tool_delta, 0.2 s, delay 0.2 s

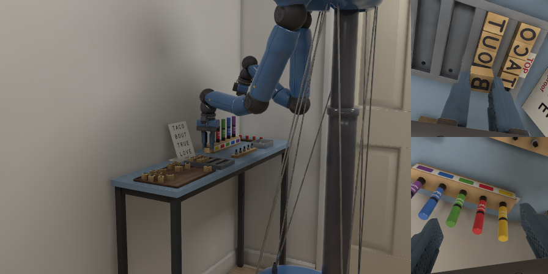R 155 308 2428, -24 95 21, -11 19 -98, 94. L 11 456 2197, 0 100 -1, -91 0 42, 25. Base. Camera 531, 0 18 98, 100 0 0

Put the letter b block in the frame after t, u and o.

R500500500 L493500511500500512475 B500500500
